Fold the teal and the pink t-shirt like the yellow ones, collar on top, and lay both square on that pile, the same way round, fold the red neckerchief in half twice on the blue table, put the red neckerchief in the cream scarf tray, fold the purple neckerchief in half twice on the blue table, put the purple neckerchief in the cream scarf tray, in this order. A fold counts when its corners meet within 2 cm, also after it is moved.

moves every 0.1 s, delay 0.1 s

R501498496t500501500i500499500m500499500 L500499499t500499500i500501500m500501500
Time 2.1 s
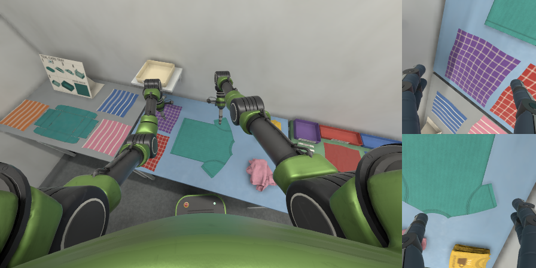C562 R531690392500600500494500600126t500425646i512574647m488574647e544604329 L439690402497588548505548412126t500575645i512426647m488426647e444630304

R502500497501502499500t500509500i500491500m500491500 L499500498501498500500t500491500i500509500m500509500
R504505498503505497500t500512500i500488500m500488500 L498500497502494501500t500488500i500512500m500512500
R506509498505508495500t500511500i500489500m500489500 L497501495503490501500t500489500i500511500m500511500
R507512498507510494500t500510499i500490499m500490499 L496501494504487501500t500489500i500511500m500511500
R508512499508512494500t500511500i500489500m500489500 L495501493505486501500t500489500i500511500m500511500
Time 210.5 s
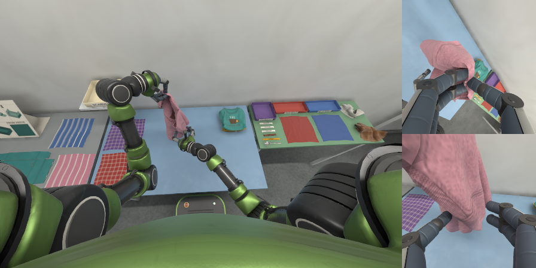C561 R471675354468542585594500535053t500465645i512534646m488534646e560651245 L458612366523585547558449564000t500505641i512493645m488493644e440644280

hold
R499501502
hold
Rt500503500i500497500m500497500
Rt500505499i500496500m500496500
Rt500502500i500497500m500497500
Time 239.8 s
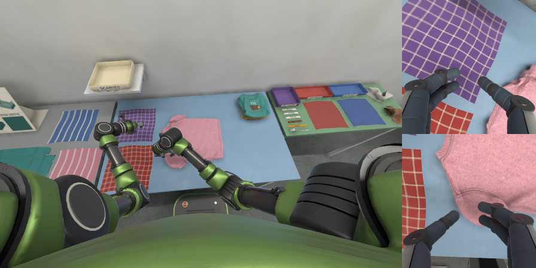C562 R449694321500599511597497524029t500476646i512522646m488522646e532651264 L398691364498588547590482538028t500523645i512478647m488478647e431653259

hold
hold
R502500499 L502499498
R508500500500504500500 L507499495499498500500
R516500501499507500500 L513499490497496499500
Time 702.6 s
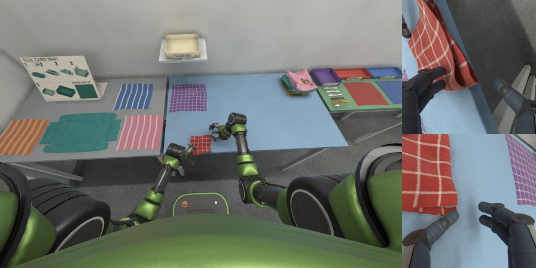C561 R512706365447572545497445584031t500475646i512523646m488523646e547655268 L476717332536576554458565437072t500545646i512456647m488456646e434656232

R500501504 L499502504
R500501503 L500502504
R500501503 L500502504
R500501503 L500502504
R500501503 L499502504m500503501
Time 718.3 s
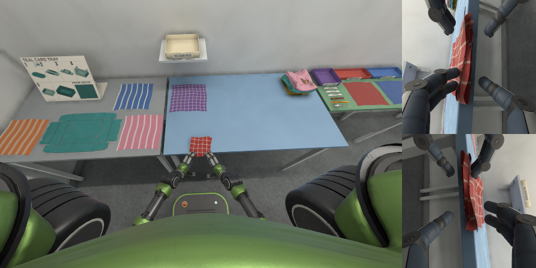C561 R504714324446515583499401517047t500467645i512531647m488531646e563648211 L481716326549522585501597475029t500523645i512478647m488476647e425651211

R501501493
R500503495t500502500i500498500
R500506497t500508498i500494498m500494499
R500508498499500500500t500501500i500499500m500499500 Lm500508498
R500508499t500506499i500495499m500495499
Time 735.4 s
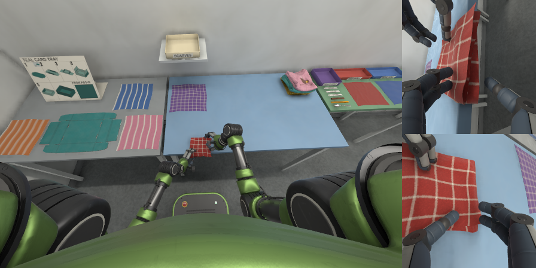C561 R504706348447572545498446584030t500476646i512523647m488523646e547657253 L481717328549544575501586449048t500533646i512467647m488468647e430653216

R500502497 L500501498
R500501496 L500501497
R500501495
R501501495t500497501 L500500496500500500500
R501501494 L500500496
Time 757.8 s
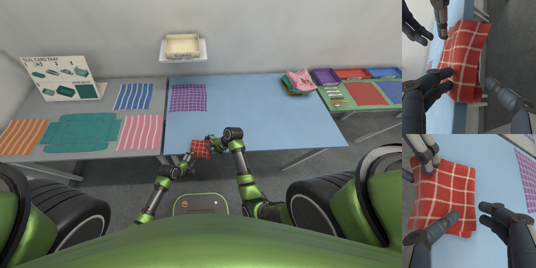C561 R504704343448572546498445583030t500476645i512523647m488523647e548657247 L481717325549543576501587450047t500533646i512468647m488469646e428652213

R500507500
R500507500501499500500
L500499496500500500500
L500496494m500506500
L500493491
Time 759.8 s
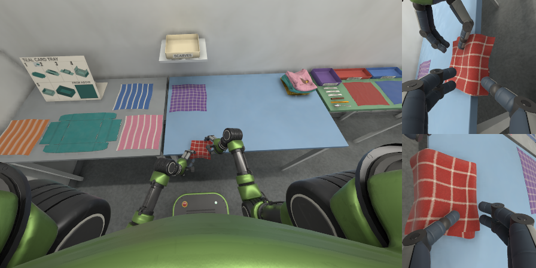C561 R504706343447571546498444583029t500477645i512523647m488523647e548657247 L481704321549555567502577436036t500527645i512473646m488473646e428652212

L499490520491500500500t500499500i500501500m500501500
Rt500494502 L500491524491500499500t500494499i500505499m500505499
L500493526491500499500t500500501i500500501m500500501
L499495525491500500500t500494498i500505499m500505499
L499498525492501500500t500503501i500500501m500499501
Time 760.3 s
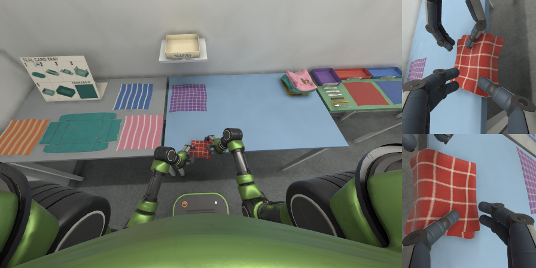C561 R504706343447571546498444583030t500476645i512523647m488523647e548657247 L481700328550562560503568427027t500521644i512477646m488478646e433655223

L499501524492500500500t500503501
L499503524493500500500i500498501
Rt500494501 L500506523493500500500m500499500
L499507521494500500500
L499508518495500500500
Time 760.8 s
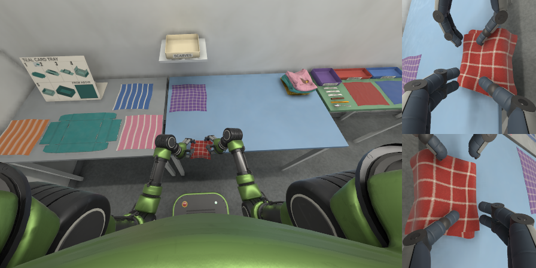C561 R504706343447571546498444583030t500476646i512523647m488523647e548657247 L480701337550568553502560420029t500524645i512477647m488477647e437657237

L500508513
L500508508498500500500
L500507505
L500508502
L500507502
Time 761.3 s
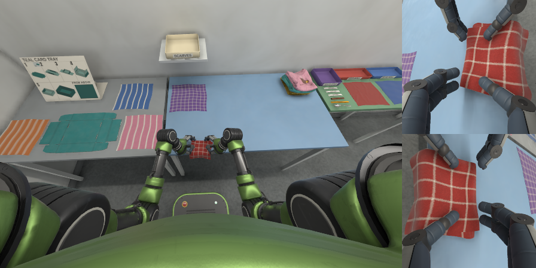C561 R504706343447571546498444583030t500476645i512523647m488523647e548657247 L480704342550571550502556417029t500524645i512477647m488477647e438657244

L500507501
hold
hold
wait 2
R500502501 L500500501
R500502502 L500500502
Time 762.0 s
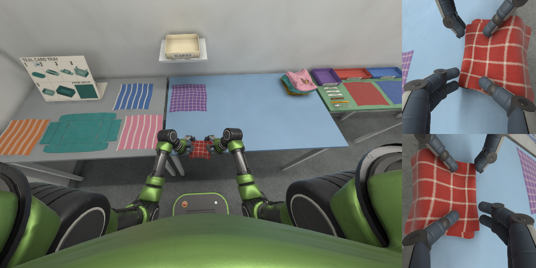C561 R504706343447571546498444583030t500476645i512523647m488523647e548657247 L480707343550571550503556417029t500524645i512477647m488477647e438657245

R500502504 L500500504
R500502506 L500500505
R500502507 L500500506
R500502507 L500500505t500501501
R500502507 L500500505
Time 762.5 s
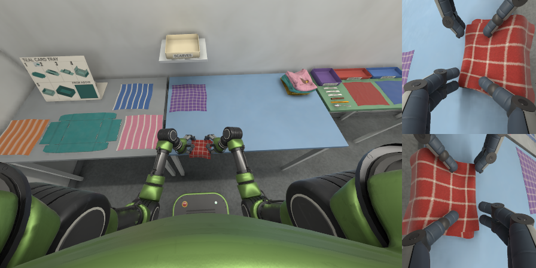C561 R504706345447571546498444583031t500475645i512523647m488523647e548657249 L480707345550571550503556417029t500524645i512477647m488477647e438657246

R500502508 L500500505
R500502508 L500500506t500502500
R500502509 L500500507
R500503509 L500500507
R500502509t500496502 L500500507
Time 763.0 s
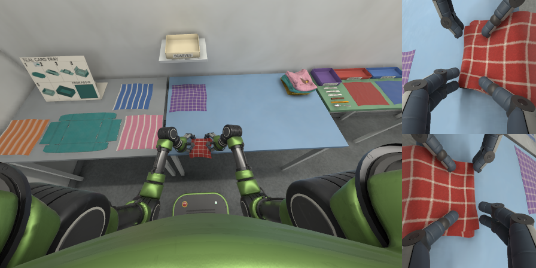C561 R504706348447571546498444583031t500475645i512523647m488523647e547657252 L480706347550571550503556417029t500524645i512477647m488477647e439657249

R499502509 L500501507
R499502509 L500501507
R499503509t500496501 L499500507
R500503509 L499500507
R500503509 L500500507
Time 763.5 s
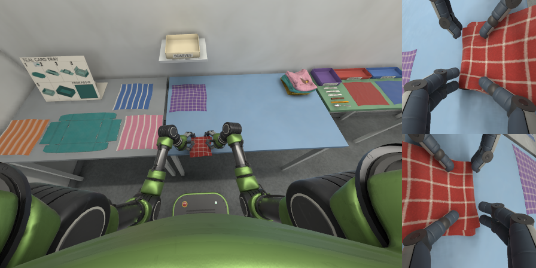C561 R504706351447571546498444583031t500475646i512523647m488523647e547657255 L480707350550571550503556417029t500524645i512477647m488477647e439657251

R500502509t500496501 L500500507t500502501
R500502509 L500500507
R500502508 L500500507
R499502508t500496500 L500501507
R499502509 L500501507
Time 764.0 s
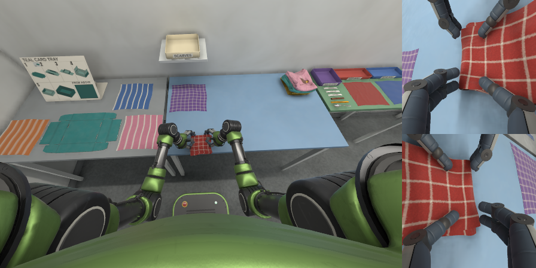C561 R504706355447571546498444583030t500476646i512523647m488523647e546657259 L480706352550571550503556417030t500524646i512477647m488477647e439657254

R499502508 L500501506
R500502508 L500500506
R500502507 L500500505
R500501507 L500500505
R500502506 L500501505
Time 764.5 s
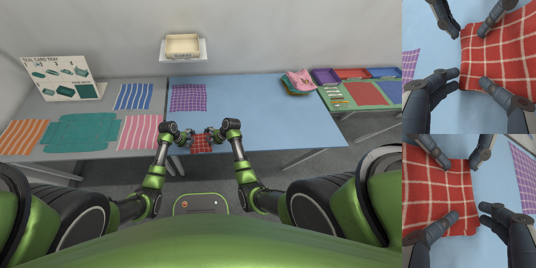C561 R503706358447571546498444583031t500475645i512523647m488523647e546656262 L480706355550571550503556417030t500524646i512477647m488477647e440656256

R500501506 L500500505
R500499504 L500498503
R500497502t500497502 L500496502
R500495500 L500493500
R500493499t500499501 L500491499t500501500
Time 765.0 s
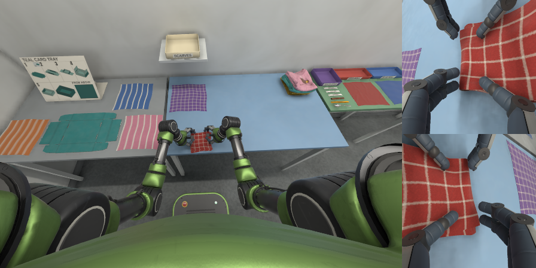C561 R503706360447571546498444583032t500474645i512523647m488523647e546656264 L480706357550571549503556417030t500525646i512477647m488477647e440656258

R500491498 L500490498t500499500
R500490497i500502500m500501500 L501490496t500500499i500498500m500498500
R500489494t500501499 L501490495
R500489491501500500500t500500499i500503500m500503500 L501489493501500500500t500502500i500497500m500497500
R500488486502500500500 L501489490502500500500t500502500
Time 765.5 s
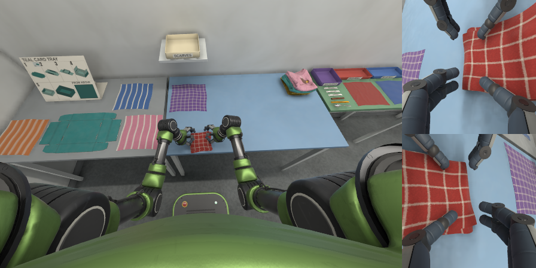C562 R504700361447571546497444583033t500473646i512524647m488524647e546653264 L480700357550571550503556417032t500525645i512476647m488476647e440653258

R500488482t500498500i500503500m500503500 L502488487503500500500t500503500i500497500m500497500
R500488478503500500500t500498500 L502489483503500500500
R500490475503500500500t500496500i500503500m500504500 L502490481503500500500t500504500i500496500m500496500
R500493473504500500500i500503500 L502493479504500500500
R500496473504500501500t500497500i500503500m500503500 L502496478504500500500t500504500i500496500m500496500
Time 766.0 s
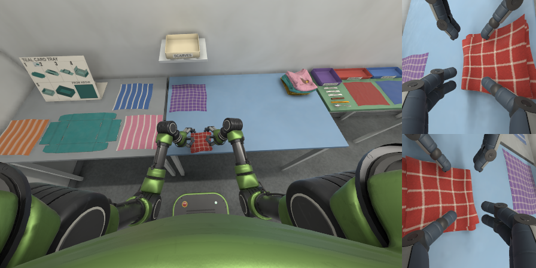C562 R504696355448570548497442581039t500472646i512528647m488527647e547654257 L481696353550569552503559419039t500529645i512473647m488473647e440654253

R500498472504500501500t500496500i500504500m500504500 L501498475504500500500t500504500i500496500m500496500
R501499471504500501500 L501499473504500500500t500504500i500496500m500496500
R501500470504500500500t500495500i500505500m500505500 L501500470504500500500t500504500i500496500m500496500
R501500470504500500500 L501500470t500504500i500496500m500496500
R501500472t500495500i500506500m500506500 L501500471503500500500t500505500i500495500m500495500
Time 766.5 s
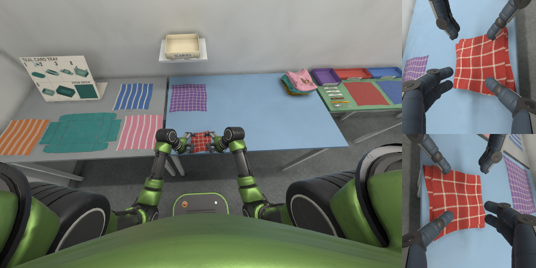C561 R504698343447567552498438578049t500466646i512532647m488532647e549657243 L481698342550567555502563422050t500534645i512467647m488467647e437657240

R500500475503500500500i500503500m500504500 L501500474503500500500
R500502478503500500500t500495500i500505500m500505500 L501502477504500500500t500504500i500496500m500496500
R500504481503500500500 L501504481t500504500i500496500m500496500
R500508483503500500500t500496500i500504500m500504500 L501508483503501500500i500496500m500496500
R500512485503500500500t500497500i500504500m500504500 L502512485503501500500t500503500i500496500m500496500
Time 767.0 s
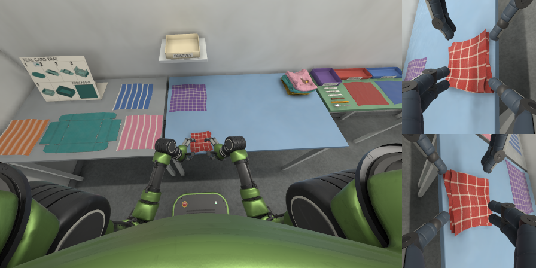C561 R504698333447565555498434576061t500460646i512538647m488539647e552656232 L481698333550564558503566425061t500540645i512462647m488462647e435656229

R499517487503500500500t500497500 L503516487t500503500i500497500m500497500
R499519489503500500500t500497500i500504500m500504500 L503519488503500500500t500503500i500497500m500497500
R499520490t500497500 L503520490
R499519492502500500500m500502500 L503519492t500502500i500498500m500498500
R500514494 L502514494501500500500
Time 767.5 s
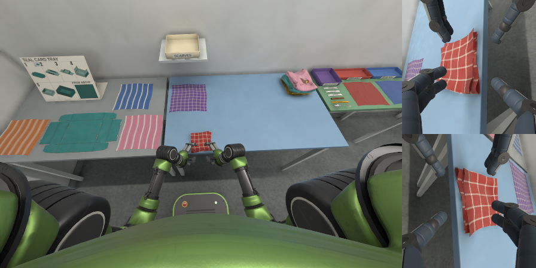C561 R503704329447563557498432573070t500456646i512543647m488543647e553654226 L482704328550562560502569427070t500544645i512457647m488457647e433655224

R500508496 L501508497501500500500
hold
hold
L500500499
hold
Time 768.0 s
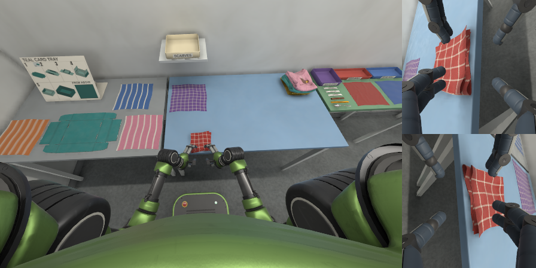C561 R503708327447562558498431572072t500455646i512544647m488544647e554654225 L483708327550562561502570428072t500545645i512456647m488456647e432655222

hold
R502502499501500500500
R504505499
R507508498502500500500
R508508498
R508509498502500500500
R507509498502500500500
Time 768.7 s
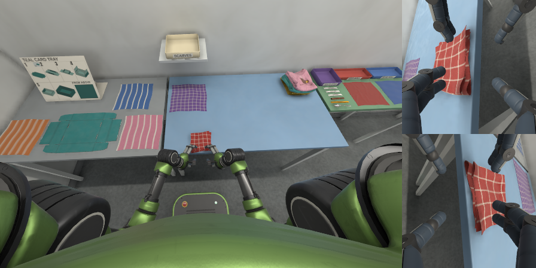C561 R505710327447561559498430571072t500455646i512544647m488544647e554654223 L483708327550562561502570428072t500545645i512456647m488456647e432655222

R505510498
R504510498502500500500
R502509499
R501509499
R500508499
